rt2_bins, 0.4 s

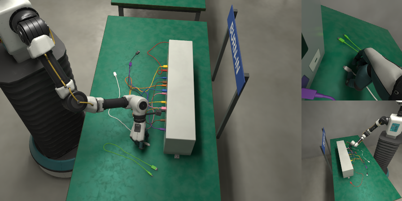R 226 -650 9, 15 -25 -96, -85 -53 1, 12, tips 17 28 107, 18 66 108, 7 44 74, -10 40 66, -21 39 59. Base. Camera -206 -1154 1344, 38 43 -82, 77 -63 3

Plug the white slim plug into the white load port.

0 129 128 117 128 128 123 223 128 128 128 128 128 128 128 128 128 128 128 128 128 128 128 128 128 128
